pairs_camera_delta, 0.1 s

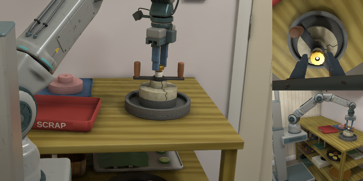R 73 -80 1409, -3 95 32, 49 -27 83, 42. Base. Camera 519, 2 -95 -32

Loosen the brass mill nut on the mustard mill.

position x=+0 y=+0 z=+0 rotation rx=-0.7 ry=+27.0 rz=+9.1 | base forward=+0 left=+0 turn_left=+0.0
